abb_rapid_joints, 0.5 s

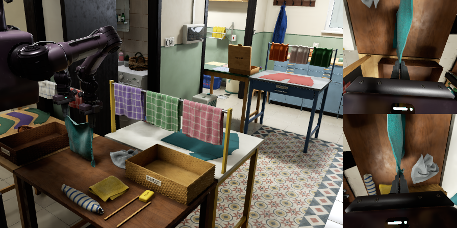R joints 103 6 -128 96 -52 9 88, 442 -15 240, 1 0 -100, 100 1 1, 2. L joints 98 44 -122 107 -63 -2 60, 441 211 241, 0 0 -100, -100 -1 0, 2. Torso joints 933. Base. Camera -465 -1200 839, 75 57 -34, 61 -79 3
T_ROB_R: MoveAbsJ [103.5,6.0,-127.9,95.5,-52.4,9.3,87.8], vmax, fine, tool0;
T_ROB_R: g_MoveTo 2.1;
T_ROB_L: MoveAbsJ [98.3,44.5,-122.2,106.5,-63.0,-1.9,60.3], vmax, fine, tool0;
T_ROB_L: g_MoveTo 2.4;
Set_torso [933.2];
Set_base [0.0,0.0,0.0];

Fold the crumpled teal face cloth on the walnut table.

T_ROB_R: MoveAbsJ [100.8,5.5,-129.4,99.8,-50.4,3.8,91.5], vmax, fine, tool0;
T_ROB_R: g_MoveTo 0.0;
T_ROB_L: MoveAbsJ [94.7,46.5,-123.8,111.0,-60.2,-7.7,61.9], vmax, fine, tool0;
T_ROB_L: g_MoveTo 0.0;
Set_base [-0.2,-0.1,0.0];
